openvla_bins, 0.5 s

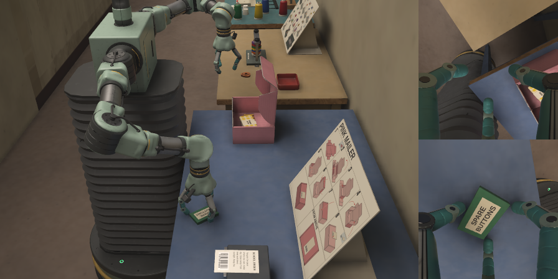R -22 223 1435, 4 84 55, -55 -44 71, 79, tips 0 -47 147, 41 24 147, -41 24 147. L 67 -315 1981, 4 84 54, 100 0 -6, 69, tips 0 43 144, 37 -21 144, -37 -21 144. Base. Camera 980, -4 -84 -54

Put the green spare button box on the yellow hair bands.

128 129 128 128 129 129 13 128 151 120 102 112 117 154 113 117 128 128 128 128 128 128 123 128 128 128 128 128 128 128 128 128 128 128 128
